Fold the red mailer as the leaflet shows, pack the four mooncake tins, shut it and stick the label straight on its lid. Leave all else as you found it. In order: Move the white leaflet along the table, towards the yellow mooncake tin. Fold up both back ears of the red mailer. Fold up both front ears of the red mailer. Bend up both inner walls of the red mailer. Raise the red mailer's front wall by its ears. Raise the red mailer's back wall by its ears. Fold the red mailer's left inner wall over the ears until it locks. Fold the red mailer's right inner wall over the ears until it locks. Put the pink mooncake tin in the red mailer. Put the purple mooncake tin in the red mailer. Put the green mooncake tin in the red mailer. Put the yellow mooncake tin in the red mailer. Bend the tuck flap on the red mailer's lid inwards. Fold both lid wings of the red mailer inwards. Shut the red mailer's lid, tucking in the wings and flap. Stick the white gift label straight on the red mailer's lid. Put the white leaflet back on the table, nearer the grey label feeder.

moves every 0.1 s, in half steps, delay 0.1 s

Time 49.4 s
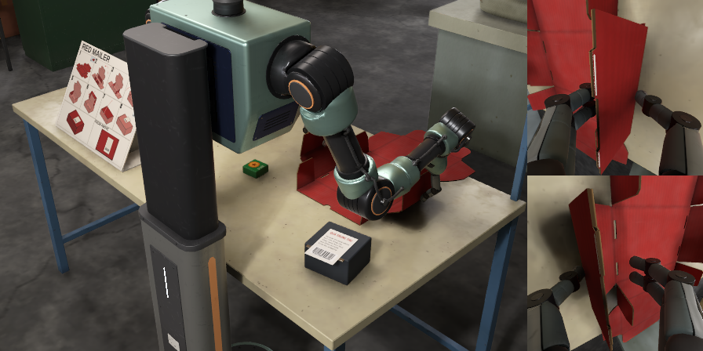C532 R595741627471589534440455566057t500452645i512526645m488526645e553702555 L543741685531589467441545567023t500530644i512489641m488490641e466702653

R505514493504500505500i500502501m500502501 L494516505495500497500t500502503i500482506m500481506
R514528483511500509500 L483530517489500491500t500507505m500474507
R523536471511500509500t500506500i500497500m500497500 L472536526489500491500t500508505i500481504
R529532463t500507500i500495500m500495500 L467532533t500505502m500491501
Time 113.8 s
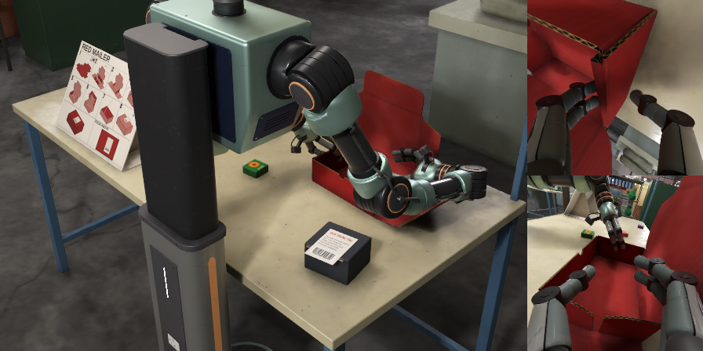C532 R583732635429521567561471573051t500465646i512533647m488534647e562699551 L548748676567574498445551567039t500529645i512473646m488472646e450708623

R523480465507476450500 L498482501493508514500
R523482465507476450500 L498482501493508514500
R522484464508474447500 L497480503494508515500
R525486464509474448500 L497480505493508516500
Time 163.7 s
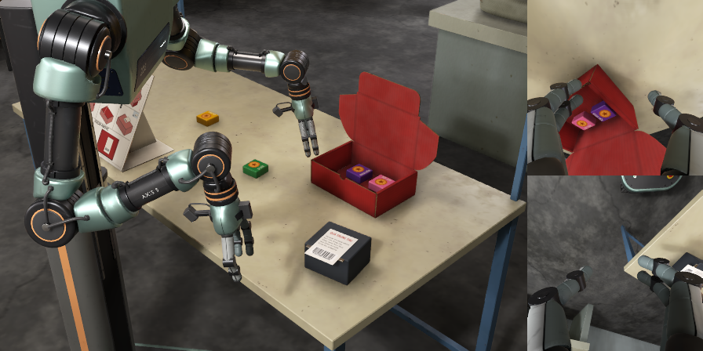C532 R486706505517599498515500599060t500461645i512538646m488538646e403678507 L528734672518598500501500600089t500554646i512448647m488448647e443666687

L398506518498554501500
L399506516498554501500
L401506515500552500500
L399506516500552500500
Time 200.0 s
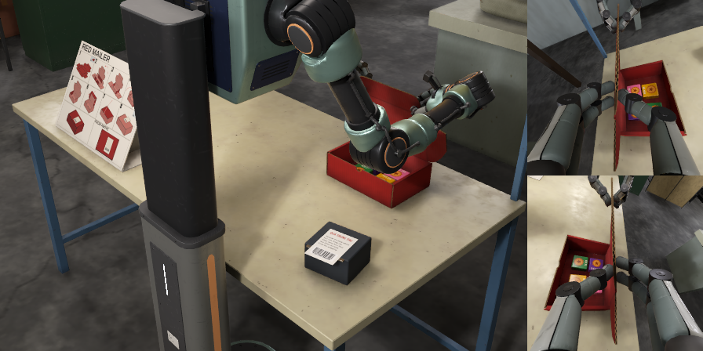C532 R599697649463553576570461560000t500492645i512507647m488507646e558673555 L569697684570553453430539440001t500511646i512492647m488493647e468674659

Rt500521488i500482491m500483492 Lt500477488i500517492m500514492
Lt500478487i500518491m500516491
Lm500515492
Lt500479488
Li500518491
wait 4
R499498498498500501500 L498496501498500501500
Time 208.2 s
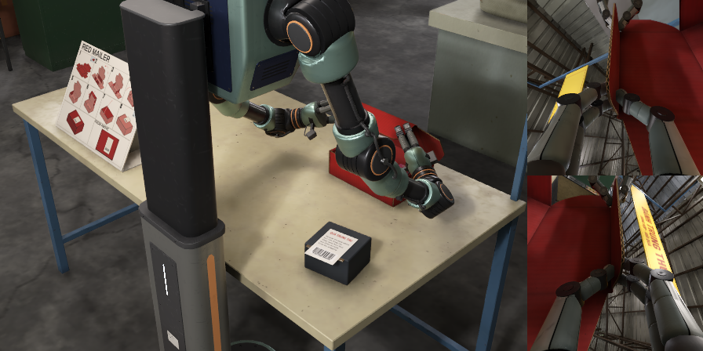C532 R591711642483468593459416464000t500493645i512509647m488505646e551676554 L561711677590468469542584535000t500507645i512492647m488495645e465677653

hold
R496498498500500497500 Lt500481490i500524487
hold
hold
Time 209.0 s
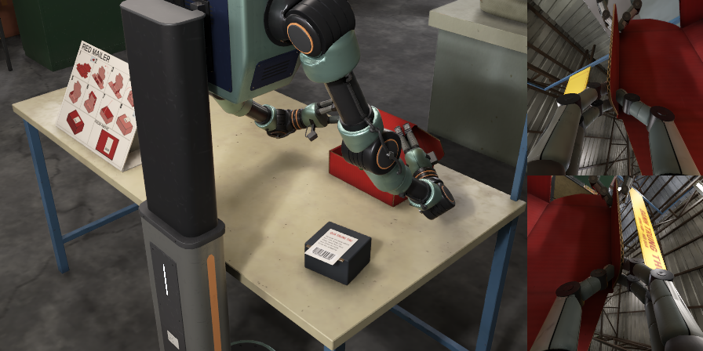C532 R591711642482466592455419462000t500493645i512509647m488505646e554675557 L561711677589466468544581538000t500508645i512492647m488495645e468675655

hold
hold
R497492500491500511500 L499492498492500509500
R498488501481500521500 L500488500481500521500
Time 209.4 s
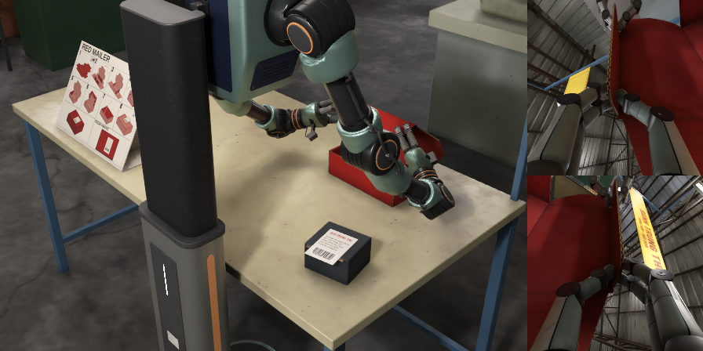C532 R591711643482467593456418463000t500493645i512509647m488505646e554675556 L561711677589467468544582537000t500508645i512492647m488495645e468675655

R497484500476500528500 L497484497478500526500
R500482500473500530500 L500482497474498532500
R501480502470500533500 L503482500471498534500
R503480503470502536500 L504482502469498534500
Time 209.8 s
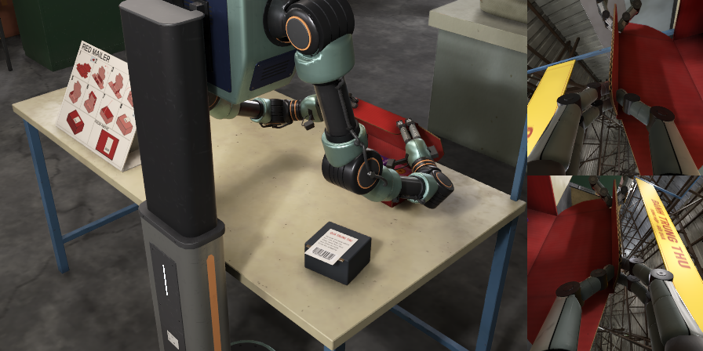C532 R591708643487482597476405479000t500493645i512508647m488506646e544679546 L561708677595482473524595521000t500508645i512492647m488495645e456680647

R505480503470502536500 L505480503469500534500
R507482505469500534500 L507482505470500536500
R506482508469500534500 L508482506470500536500
R508482506470500536500 L509482508470500533500
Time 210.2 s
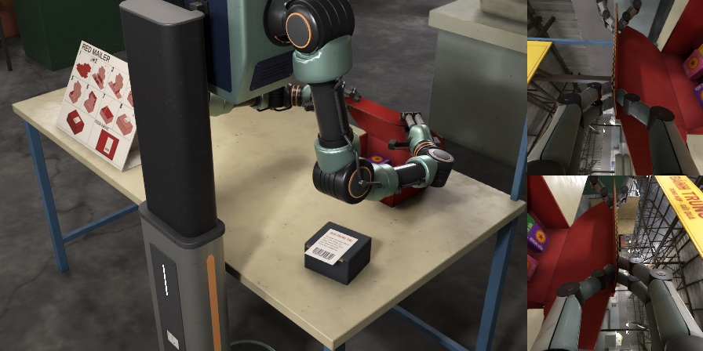C532 R592705644490500600499400499000t500493645i512508647m488506646e538681539 L562705678597500475501600501000t500508645i512493646m488494645e450681642

R509480508470500536500 L509482508469500534500
R512480511470500536500 L511482509468500537500
R512482511470500536500 L511482509470500536500
R511480509470500536500 L511482509470500536500
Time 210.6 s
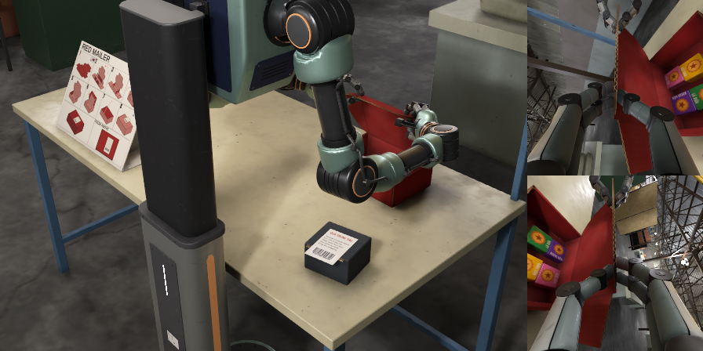C532 R595702646487521597528407524000t500493645i512507646m488506646e540680539 L565702681594521472472593476000t500508645i512494646m488494646e450681644

R509482508473502530500 L509484508473500530500
R504490502486500517500 L504490505484500516500
R499496498497500505500
hold
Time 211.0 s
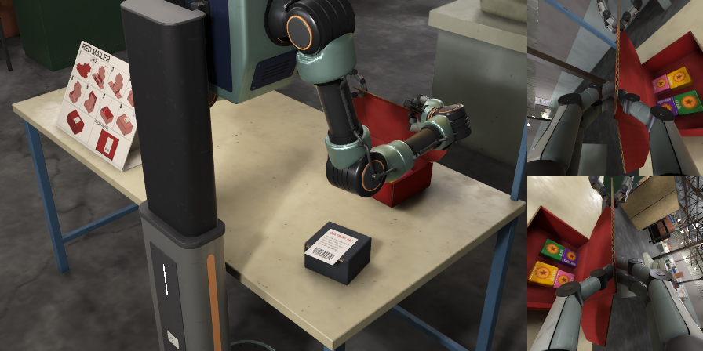C532 R597700648483533593544418537000t500493645i512507646m488507646e545679543 L567700682589533469457582463000t500508645i512494646m488494646e454680648

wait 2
Rt500517491i500483490m500487494 Lt500483491i500518490m500512494
Rt500507497i500492497m500494498 Lt500493497i500508497m500505498
Rt500499500i500501500m500501500 Lt500501500i500499500m500499500
Rt500498500i500502500m500502500 Lt500502500i500498500m500498500
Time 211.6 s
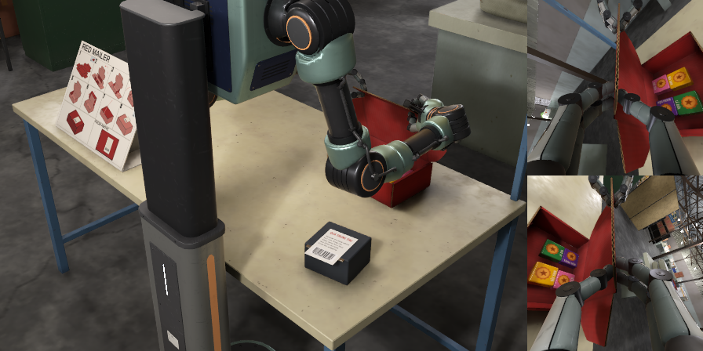C532 R596700647483533593544418537000t500492645i512507646m488507646e545679542 L567700682589533468457582462000t500508645i512494646m488494646e454680648

Rt500498500i500503500m500503500 Lt500503500i500497500m500497500
Rt500497500i500504500m500504500 Lt500503500i500497500m500496500
Rt500490500i500510500m500510500 Lt500510500i500489500m500490500
Rt500487500i500513500m500513500 Lt500512500i500487500m500487501
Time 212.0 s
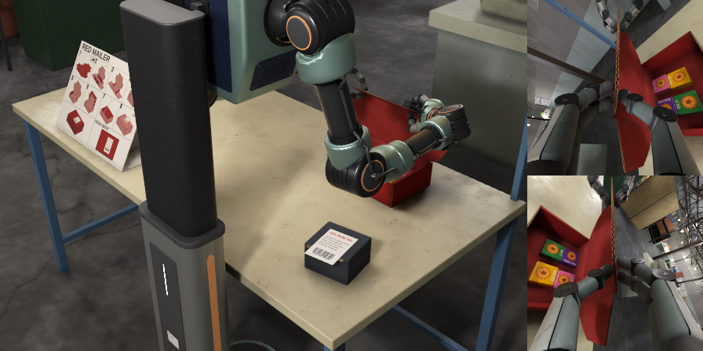C532 R596700647483533593544418537006t500488645i512511647m488511647e545679542 L567700682589533468457582462006t500513646i512490647m488489646e454680648

Li500489500
hold
hold
hold
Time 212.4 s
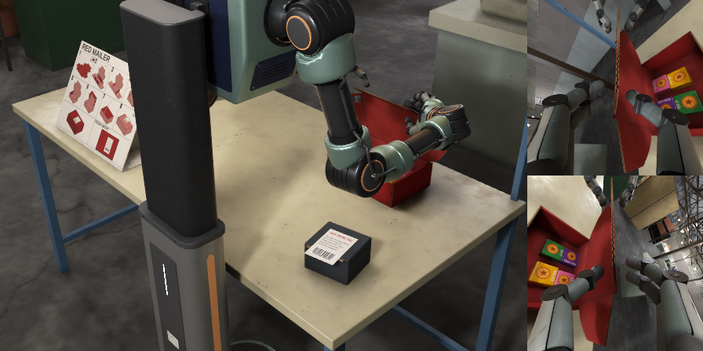C532 R596700647483533593544418537029t500476645i512523647m488523647e545679542 L567700682589533468457582463029t500524646i512478647m488478647e454680648

hold
R502498496498500501500 L496498501500498503500
R505498493496502501500 L492498506499498506500
R516498484491504502500 L487500516499496511500
R524498475485506504500 L481500527497494515500
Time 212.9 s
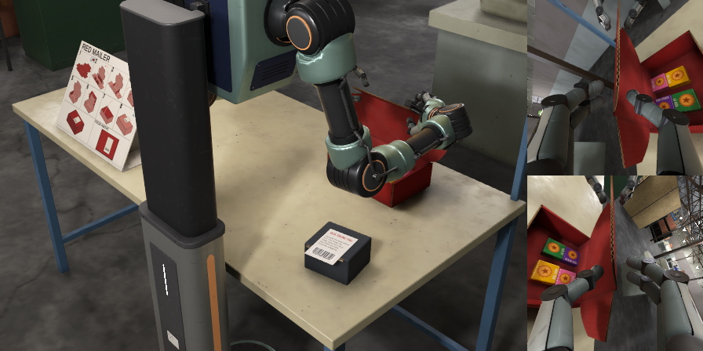C532 R597700646483535592545419539030t500476645i512523647m488523647e546679542 L566700683588535469455580462029t500524646i512477647m488478647e454680649

R531500472480508507500 L477500535497492521500
R531502472475510508500 L475500536496490524500
R529502476471512509500 L480502532496490529500
R526502484468512508500 L485502528496488532500
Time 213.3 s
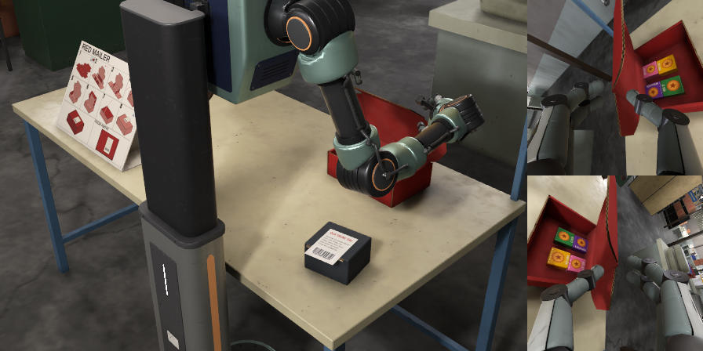C532 R604701640487549586552429548030t500476645i512523647m488523647e550678539 L561701691583549474445571456029t500524646i512477647m488478647e452679654

R522502489466514510500 L492502525495486535500
R519502492464516510500 L495502522495484538500
R519502495462514511500 L497502521494484539500
R519502495462514511500 L497504521494486539500
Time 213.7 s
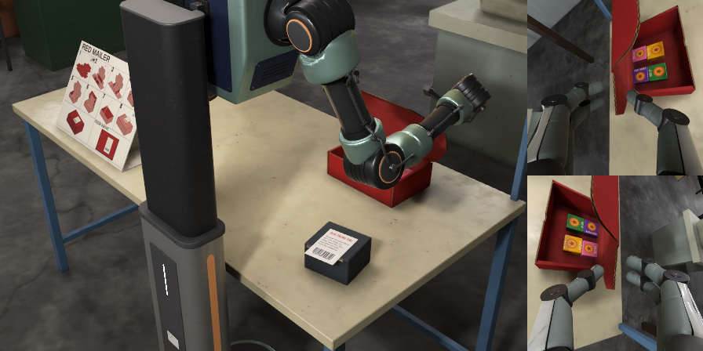C532 R609702638491569572562448558030t500476645i512523647m488523647e554676544 L559702697570569480433552448029t500524646i512477647m488478647e458677657

R517504496465514511500 L498506520494488536500
R514508498469514510500 L500508516496488532500
R508514504475510508500 L505514509498490525500
R502522509484506503500 L511522501498494517500
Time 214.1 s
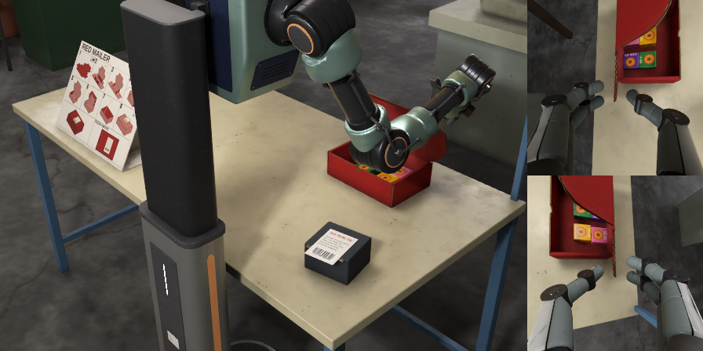C532 R613705637491584554572468562030t500476645i512523647m488523647e558673555 L559705701551584482427532439029t500524646i512477647m488478647e469673660

R499528514493502501500 L515528496
R496532517 L515532493
R496522514 L510520494
hold
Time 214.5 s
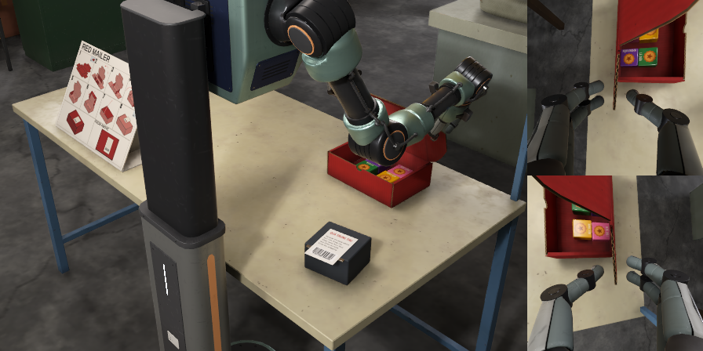C532 R613711641490586549573473562030t500476645i512523647m488523647e558672561 L562712700547586482427527438029t500524646i512477647m488478647e475672659

hold
L499498498
R497498497
hold
hold
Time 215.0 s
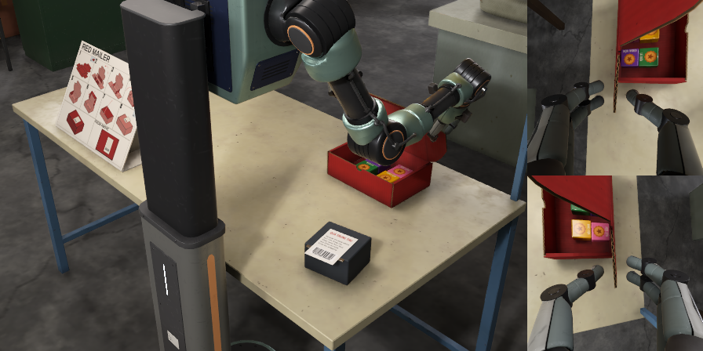C532 R613712641490586550573472562030t500476645i512523647m488523647e558672562 L563712700547586483427528438029t500524646i512477647m488478647e475672659

hold
R500498497
L497498497
R499498498
hold
Rt500505500i500495500m500495500 Lt500495500i500505500m500506500
hold
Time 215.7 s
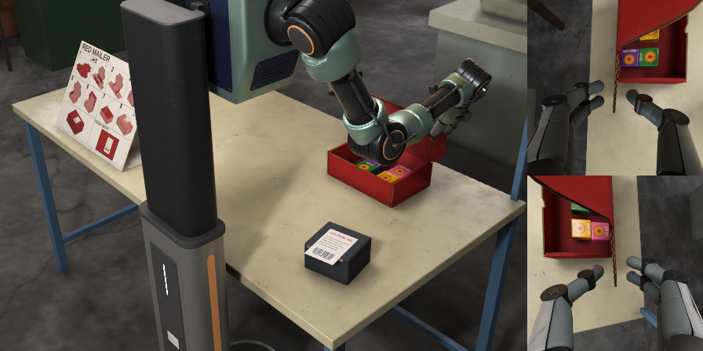C532 R613712641490586550573472562030t500476645i512523647m488523647e558672561 L563712700547586483427528438029t500524646i512477647m488478647e475672658

Rt500505500i500495500m500495500 Lt500495500i500505500m500506500
Rt500505500i500495500m500495500 Lt500495500i500505500m500506500
Rt500505500i500495500m500495500 L497498500498498501500t500495500i500505500m500506500
R497498500498500501500t500505500i500495500m500495500 Lt500495500i500505500m500506500
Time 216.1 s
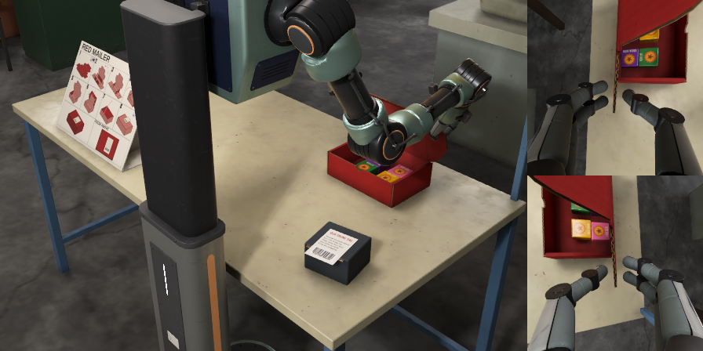C532 R613712641490586550573472562018t500482645i512517647m488517647e558672561 L563712700547586483427528438017t500518645i512483647m488484647e475672658

Rt500505500i500495500m500495500 Lt500495500i500505500m500506500
R498496501t500505500i500495500m500495500 Lt500495500i500505500m500506500
Rt500505500i500495500m500495500 Lt500495500i500505500m500506500
Rt500505500i500494500m500495500 Lt500495500i500505500
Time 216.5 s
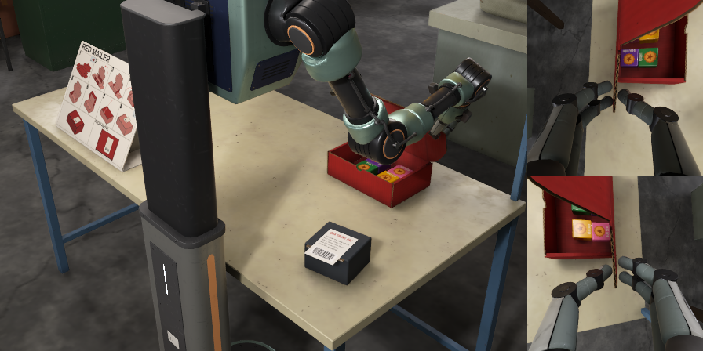C532 R613712641490587549573473563006t500488645i512512647m488512647e558671562 L563712700547586482427527437004t500512646i512489647m488491647e475672659

R499498498t500505500i500494500m500495500 Lt500499500i500505500m500501499
R499498498500502500500t500502499i500498499m500498499 L499498498498496501500t500497498i500502499m500505498
R497498500500510503500t500509495i500493496m500493496 L497498497496490501500t500490494i500507496m500510495
R493500498501522510500t500516491i500488494m500488494 L496498495491478502500t500483491i500511494m500515493
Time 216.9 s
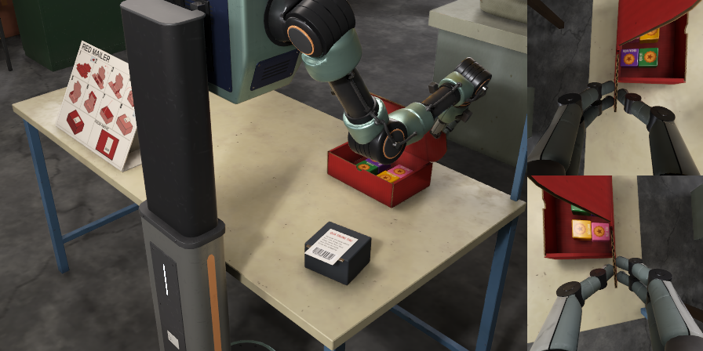C532 R613712641490587549574473562000t500491646i512508648m488508647e558671562 L562712700547587483428526436000t500510646i512492647m488493647e475672659

R492498496499534514500t500518490i500487493m500486493 L495498491487466503500t500481490i500512494m500517492
R491498495500540516500i500487493m500485493 L495498488486460502500
R487498497501542517500i500487494 L495498488483458501500
R484498500501542520500 L497498487481458503500
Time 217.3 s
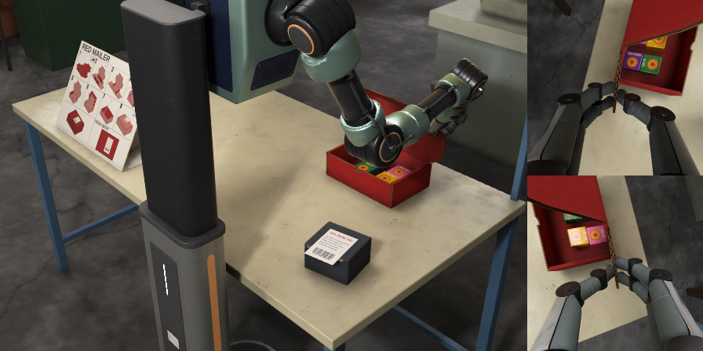C532 R613712641493586550588481544000t500493645i512506646m488508646e556673561 L562712699549586486443519420000t500508645i512494646m488493647e473674656

R483498501500542521500 L498498486478456502500
R481500503501542523500 L500500482476456502500
R480500504502542524500 L500500479476458502500
R478500505503542526500 L502500477476458499500
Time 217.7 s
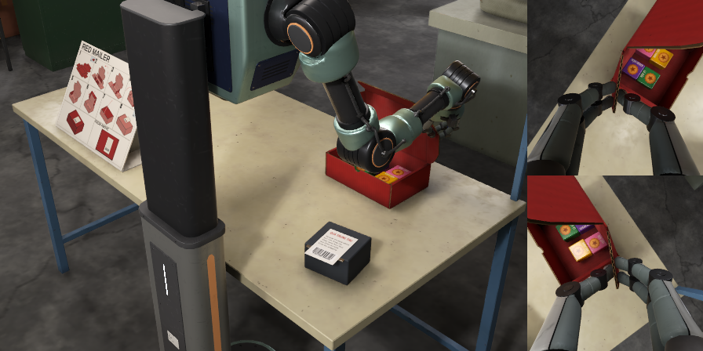C532 R610712640497585552599495514000t500493645i512506646m488508646e552675559 L561712697551585489472505404000t500508645i512494646m488493647e472675652

R480500507506542523500 L503500479476458496500
R478500508508542522500 L505500478476458494500
R475500508511540522500 L504500476475460492500
R476502509514540523500 L505500475475460489500
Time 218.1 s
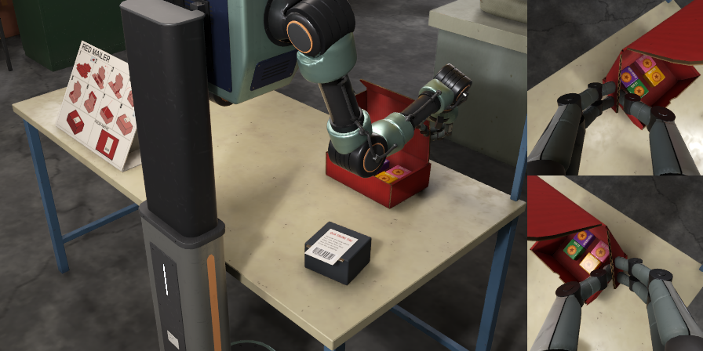C532 R606712641499583555598512483000t500492645i512506646m488508646e547677558 L562712693555583492503488401000t500508645i512494646m488493647e470677647

R476502509516542523500 L506500476476458486500
R478500511518540521500 L508500478476460484500
R480500514521538522500 L510500478476462481500
R482500515522538520500 L512500480476462481500
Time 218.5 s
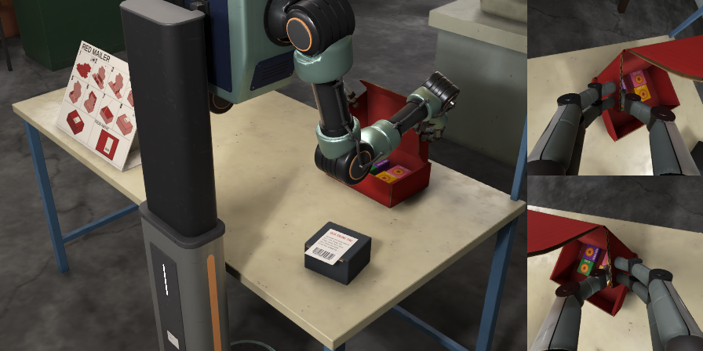C532 R603712643504578562587528459000t500492645i512506646m488507646e539679555 L563713690562578495528472408000t500509645i512494646m488494647e466679640

R483500511520532517500 L510500481480468483500
R488498507513518510500t500520489i500488494m500487494 L505498488488482489500i500510496m500516493
hold
hold
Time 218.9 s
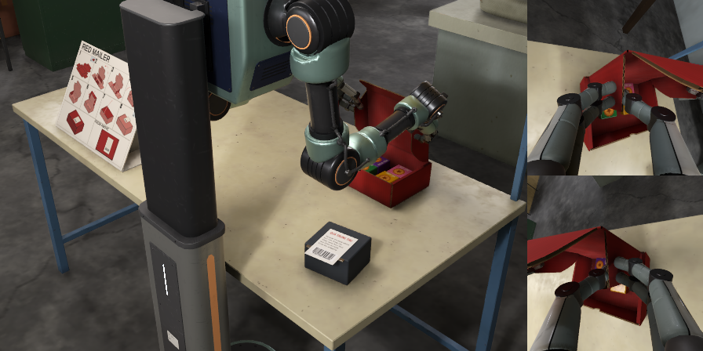C532 R600713645512570570569545443000t500490646i512507646m488508646e533680553 L565713686571570502546456423000t500511646i512494646m488493647e463680634

R486510493512496490500 L491510486510504487500
R473520481522494476500 L478520477519506476500
R464524473525494471500 L469524469523506471500
R465526474524496470500 L469526469525506471500
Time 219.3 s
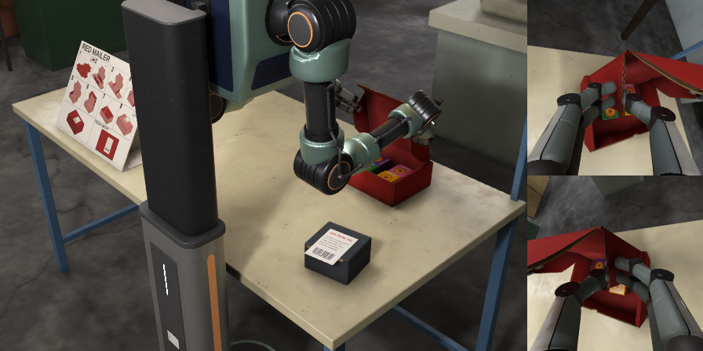C532 R598715644517564575574542447000t500490646i512507645m488508646e527681548 L563715685576564507542458419000t500511646i512494646m488493647e458681629

R472532479523496471500 L474530475527504473500
R477534482523494471500 L479534478527504473500
R479536484523494471500 L482534481526506475500
R479534484518496472500 L483532483525506477500
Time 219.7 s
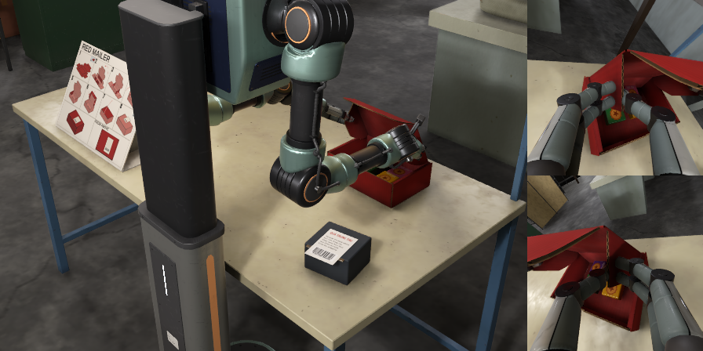C532 R592721639528546584583532455000t500490646i512508646m488508645e516681539 L557721680587546516533468411000t500511646i512493646m488493647e447681620

R483532486515496474500 L484530484522504479500
R484530490515496477500 L487528487520504481500t500479488
R487530490515496480500 L488530489520504483500
R488530492515496480500 L489530491520504483500
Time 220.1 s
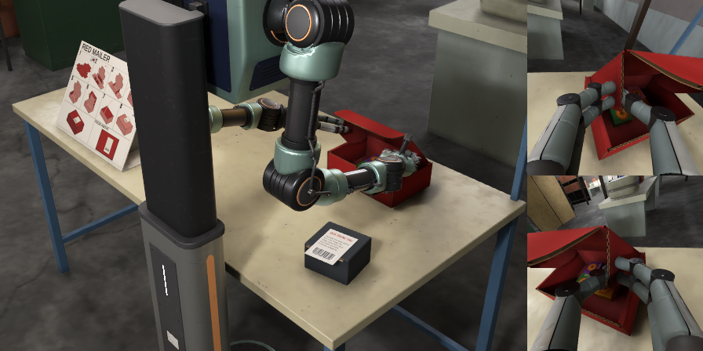C532 R589727636535530589589521459000t500491646i512508646m488508645e513681535 L554727677593529521528479406000t500510646i512493646m488493647e442680618

R489530493515496477500 L492528491519504482500
R492522494512498483500t500521488i500487495m500487495 L492522494515502487500
R496512498505498491500
R500496503496496501500 L502494499500504503500
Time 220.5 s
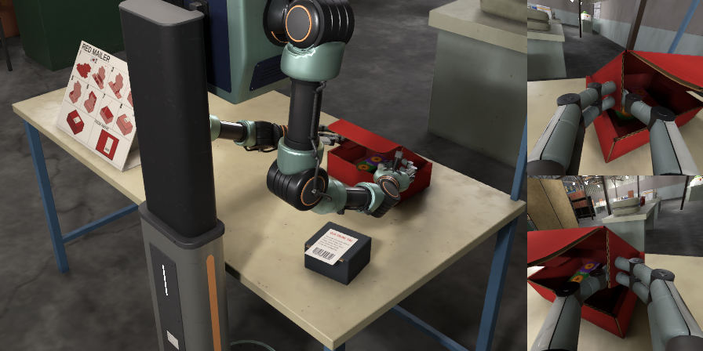C532 R588733634537516591591512461000t500491646i512507645m488508645e515681536 L552733676596516524526488404000t500510646i512493646m488493647e443681620

R502482506488496510500 L507480502491504511500
R506474508484496516500 L511472504486504517500
R508472509484498518500 L512470505484504518500
R508472509484498518500 L511472507486504517500
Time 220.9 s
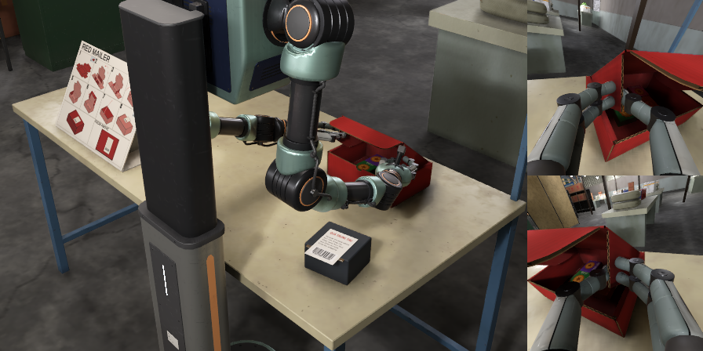C532 R589730635535524591591515461000t500491646i512508646m488508646e514681535 L553730677595524522526485405000t500510646i512493646m488493647e442681619

R509470511483496517500 L511468507484504518500
R509468511481496518500 L512468508484502521500
R508476506486498514500 L508476506487502516500
hold
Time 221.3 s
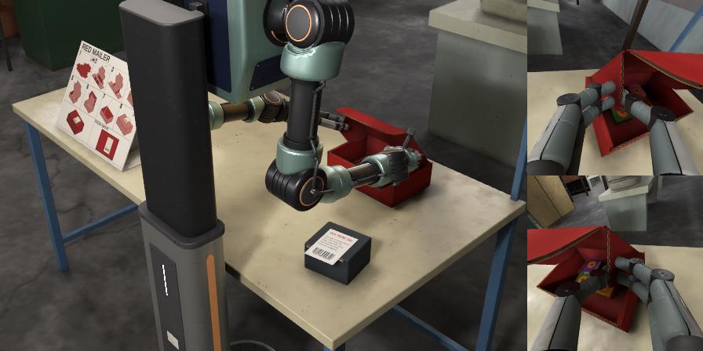C532 R591724637531539587588522459000t500491646i512508646m488508646e515681536 L555724679590539518528478407000t500510646i512493646m488493647e443681619

Ri500488496 L499496498498502501500
hold
L500496497t500479488i500509496m500516493
hold
